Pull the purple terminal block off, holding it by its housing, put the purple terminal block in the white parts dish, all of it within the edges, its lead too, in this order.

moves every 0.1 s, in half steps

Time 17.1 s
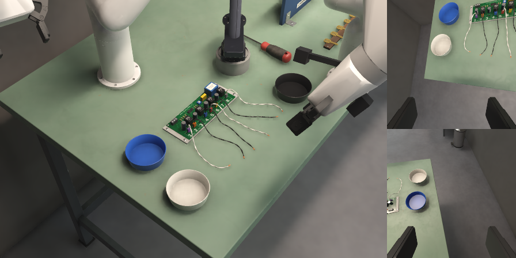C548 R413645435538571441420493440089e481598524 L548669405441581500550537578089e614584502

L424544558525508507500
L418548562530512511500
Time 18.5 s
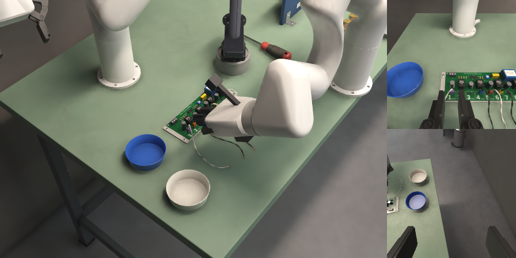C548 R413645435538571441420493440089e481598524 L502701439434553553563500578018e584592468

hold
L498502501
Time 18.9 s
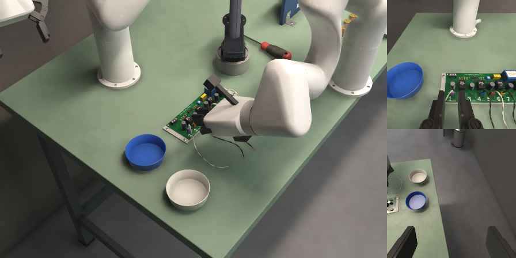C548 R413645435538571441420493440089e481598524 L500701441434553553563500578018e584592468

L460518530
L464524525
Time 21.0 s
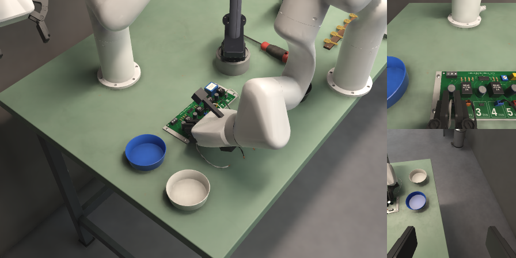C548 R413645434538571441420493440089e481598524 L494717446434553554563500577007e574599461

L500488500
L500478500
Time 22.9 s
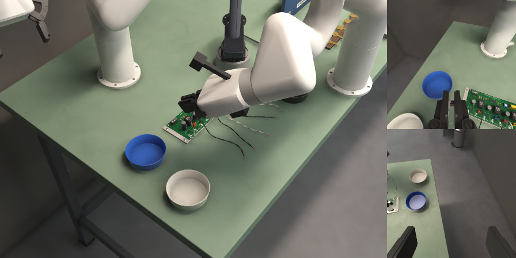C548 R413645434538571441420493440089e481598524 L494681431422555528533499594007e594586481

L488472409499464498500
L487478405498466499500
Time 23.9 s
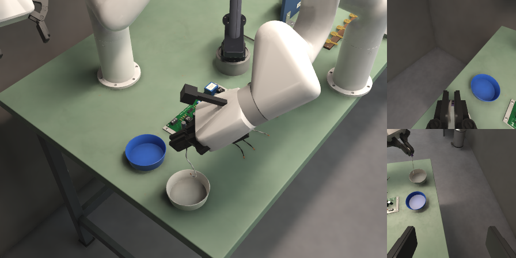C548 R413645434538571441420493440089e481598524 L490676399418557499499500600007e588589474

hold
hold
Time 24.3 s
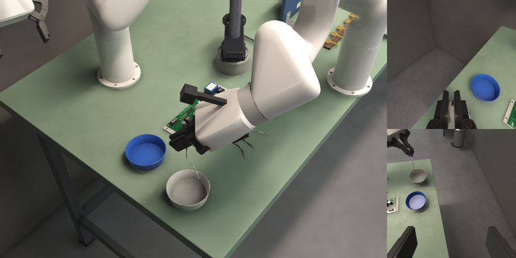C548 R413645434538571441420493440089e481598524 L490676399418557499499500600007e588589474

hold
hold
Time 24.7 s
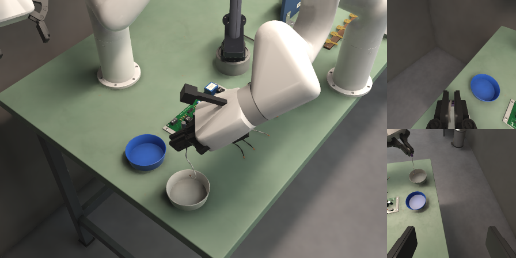C548 R413645434538571441420493440089e481598524 L490676399418557499499500600007e588589474

hold
hold
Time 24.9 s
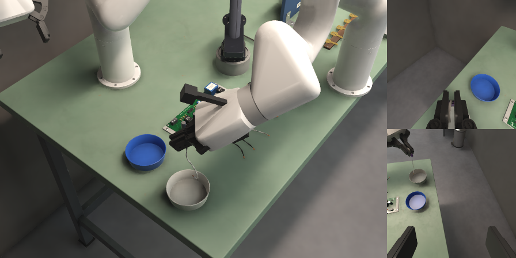C548 R413645434538571441420493440089e481598524 L490676399418557499499500600007e588589474

hold
hold
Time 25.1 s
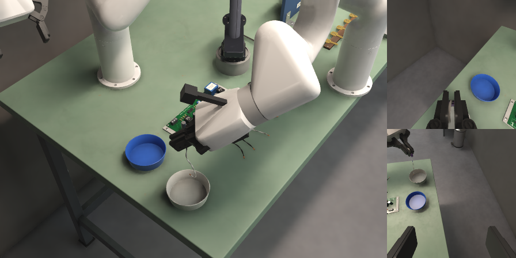C548 R413645434538571441420493440089e481598524 L490676399418557499499500600007e588589474

hold
hold
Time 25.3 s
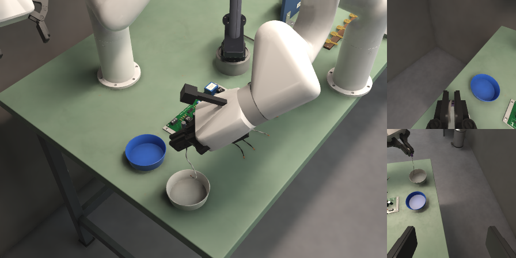C548 R413645434538571441420493440089e481598524 L490676399418557499499500600007e588589474

hold
hold
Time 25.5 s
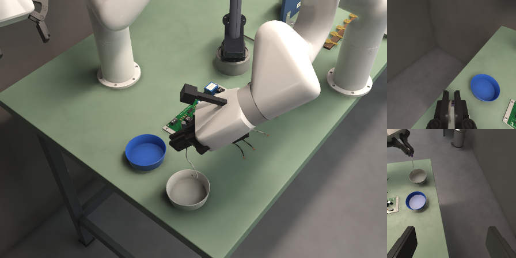C548 R413645434538571441420493440089e481598524 L490676399418557499499500600007e588589474

hold
hold
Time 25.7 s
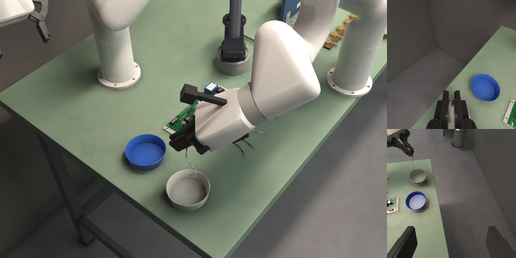C548 R413645434538571441420493440089e481598524 L490676399418557499499500600007e588589474

hold
hold
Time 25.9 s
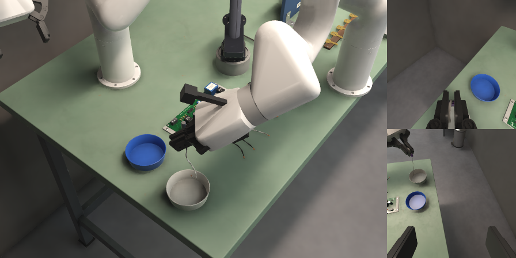C548 R413645434538571441420493440089e481598524 L490676399418557499499500600007e588589474

hold
hold
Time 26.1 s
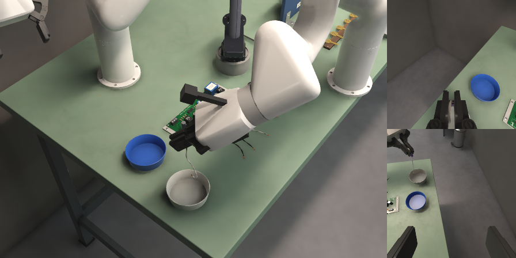C548 R413645434538571441420493440089e481598524 L490676399418557499499500600007e588589474

hold
hold
L500522500
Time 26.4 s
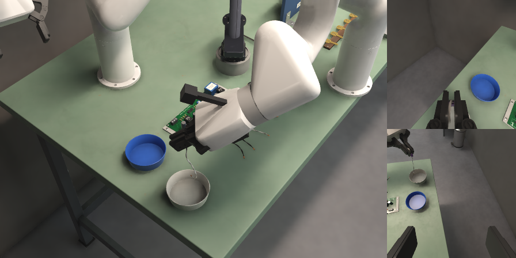C548 R413645435538571441420493440089e481598524 L490676399418557499499500600007e588589474

L500546500
L501568502e470516479
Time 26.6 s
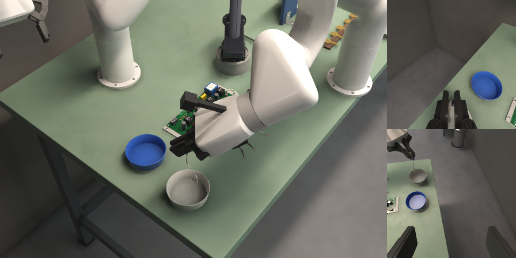C548 R413645434538571441420493440089e481598524 L490682399418558499499500600007e587590472

L501570502500498500500
L501580504501498498500
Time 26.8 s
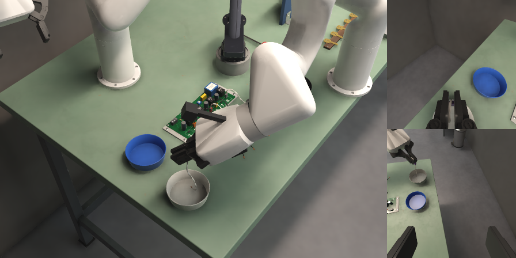C548 R413645434538571441420493440089e481598524 L490687399418557499499500600007e583591470

L503586503501498496500
L501582502
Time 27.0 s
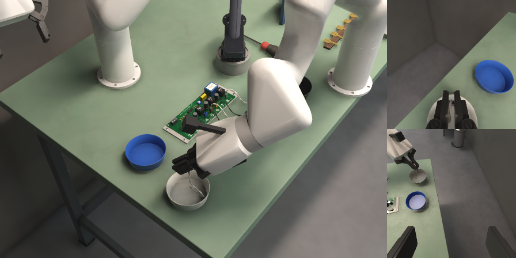C548 R413645434538571441420493440089e481598524 L490699400419559499499500600007e580594467

L501576502499500498500
L501568502
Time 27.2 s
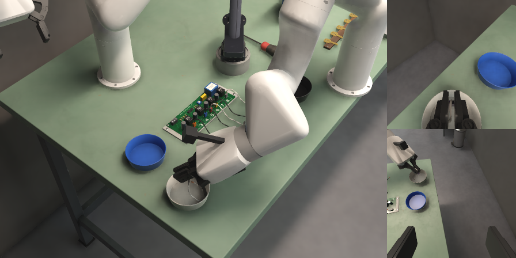C548 R413645435538571441420493440089e481598524 L490707400420559499499500600007e577597463

L502558501
L502548501
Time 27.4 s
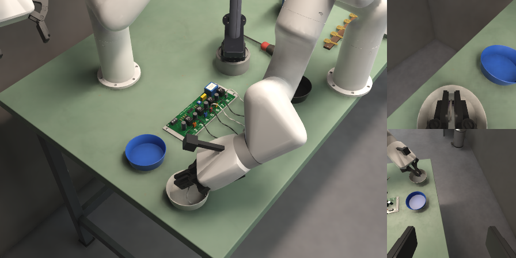C548 R413645435538571441420493440089e481598524 L490711400420559499499500600007e575599461

L501542502501500498500
L502532501
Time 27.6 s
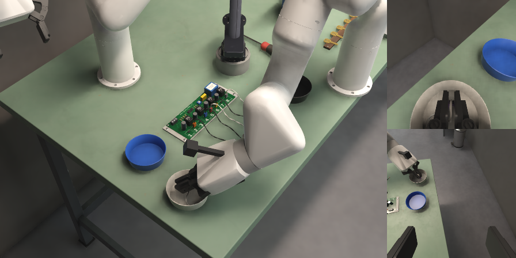C548 R413645434538571441420493440089e481598524 L490716400420560499499500600007e573601459

L501520498
L500512500
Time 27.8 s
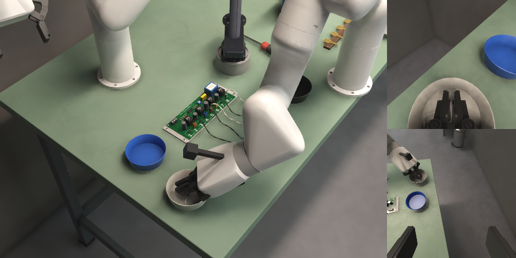C548 R413645434538571441420493440089e481598524 L490718400420560499499500600007e572603458

hold
hold
hold
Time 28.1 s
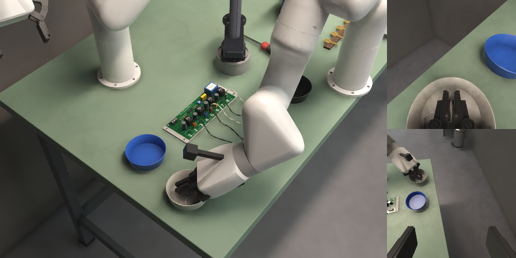C548 R413645435538571441420493440089e481598524 L490718400420560499499500600007e572603457

L500500500500500500514
hold
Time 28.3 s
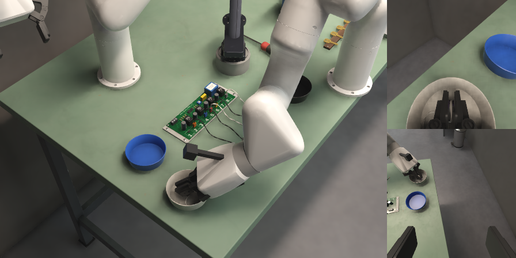C548 R413645435538571441420493440089e481598524 L490718400420560499499500600008e572603457

hold
hold
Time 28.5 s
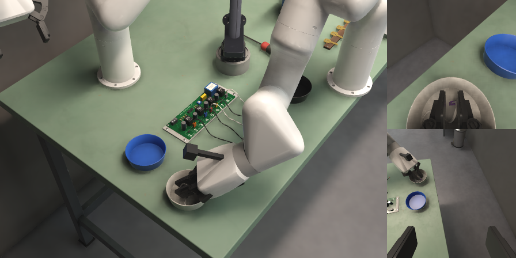C548 R413645434538571441420493440089e481598524 L490718400420560499499500600020e572603457

hold
hold
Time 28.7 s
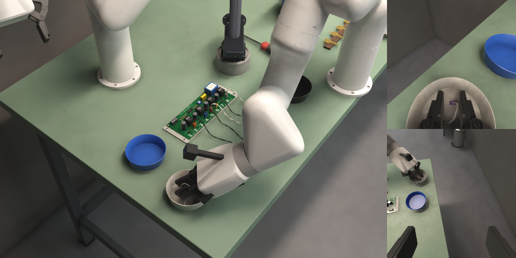C548 R413645434538571441420493440089e481598524 L490718400420560499499500600021e572603457

L502490501
L506472500
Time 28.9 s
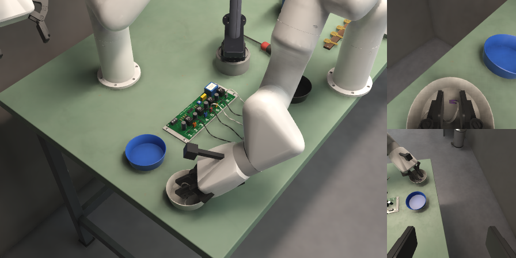C548 R413645434538571441420493440089e481598524 L491717401420560499499500600021e572603458

L513450499500500500540
L523436498500500500540
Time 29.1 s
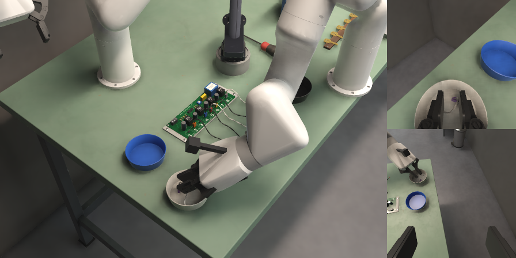C548 R413645434538571441420493440089e481598524 L492713400420560499499500600021e575600460

L535430500500500500540
L544426500500500500540
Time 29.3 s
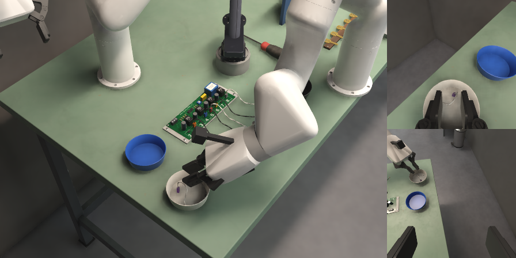C548 R413645434538571441420493440089e481598524 L496704400420560498498500600029e579596464

L548432501502500499540
L544442500502500501540
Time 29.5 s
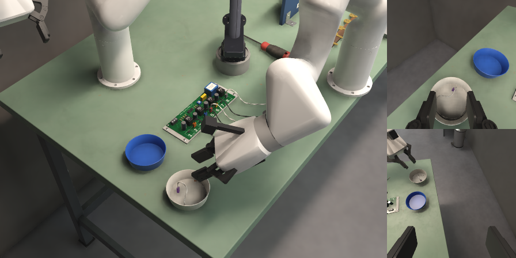C548 R413645435538571441420493440089e481598524 L501697400420560498498500600046e584592468

L533462501500500500540
L516482502500502500538
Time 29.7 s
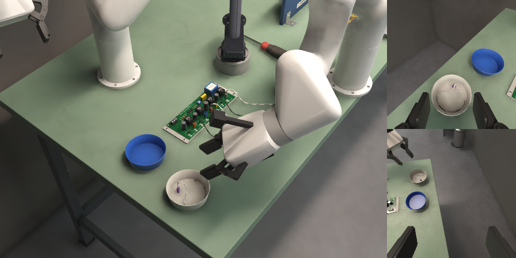C548 R413645435538571441420493440089e481598524 L504694400420560498498500600060e588590471

hold
hold
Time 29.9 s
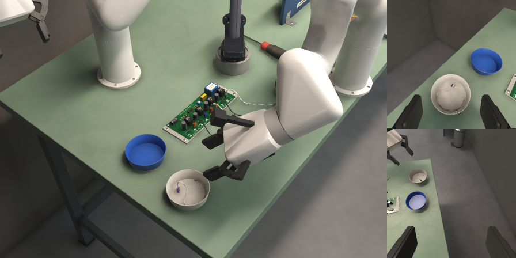C548 R413645434538571441420493440089e481598524 L504693401420560499498500600082e588589472

L499500498
hold
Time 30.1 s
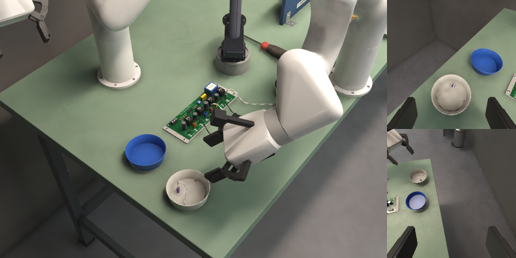C548 R413645434538571441420493440089e481598524 L504693401420560499499500600089e588589471

hold
hold
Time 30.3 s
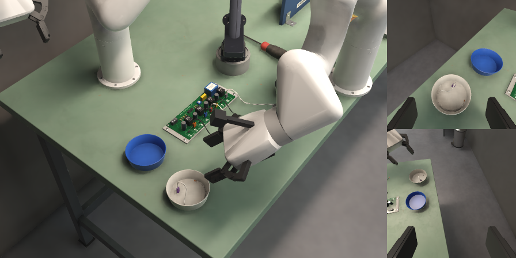C548 R413645434538571441420493440089e481598524 L504693400420560499499500600089e588589471

hold
hold
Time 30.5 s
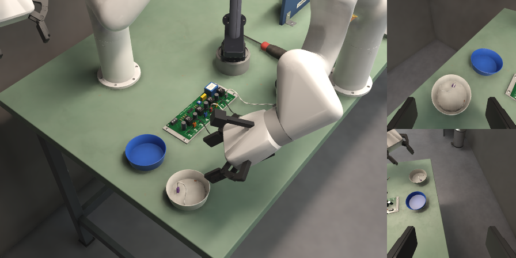C548 R413645434538571441420493440089e481598524 L504693400420560499499500600089e588589471

hold
hold
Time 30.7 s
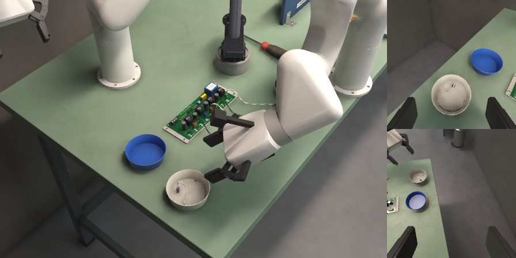C548 R413645434538571441420493440089e481598524 L504693400420560499499500600089e588589471

hold
hold
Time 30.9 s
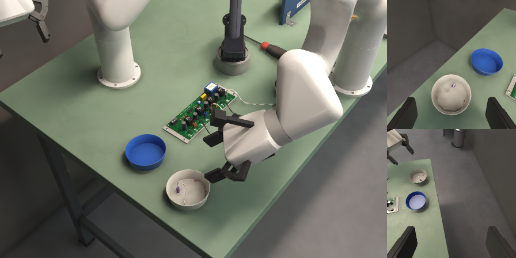C548 R413645434538571441420493440089e481598524 L504693401420560499499500600089e588589471

hold
hold
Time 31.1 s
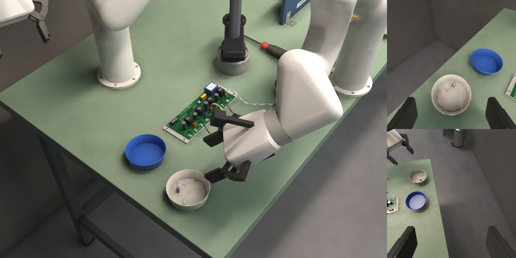C548 R413645434538571441420493440089e481598524 L504693401420560499499500600089e588589471

hold
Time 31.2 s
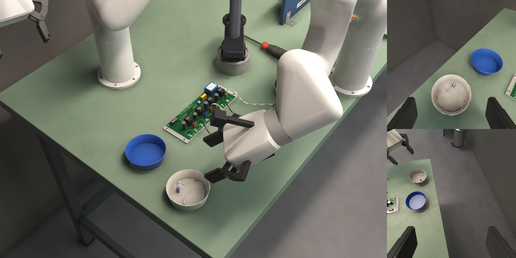C548 R413645434538571441420493440089e481598524 L504693401420560499499500600089e588589471

hold
hold
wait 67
done
